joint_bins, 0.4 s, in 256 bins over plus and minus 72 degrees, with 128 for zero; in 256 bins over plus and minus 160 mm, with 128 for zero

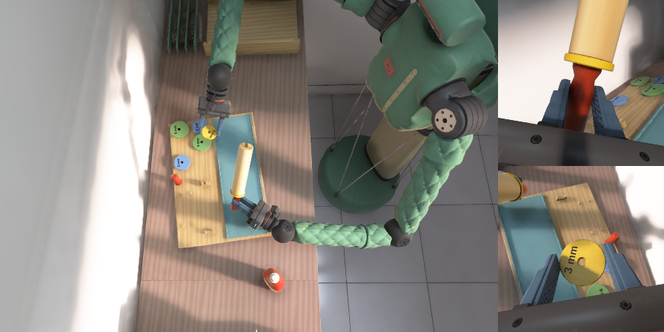R joints 109 43 -107 107 -92 43 -4, 855 -74 337, 46 48 -75, 87 -40 28, 54. L joints 21 28 -16 102 -69 33 -105, 853 165 199, 57 -80 20, -56 -56 -61, 27. Torso joints 922. Base. Camera 875 544 1607, -8 -33 -94, -93 37 -5

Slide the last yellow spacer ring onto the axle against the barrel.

128 132 135 138 134 123 104 101 128 128 128 128 128 128 128 0 128 128 128 128
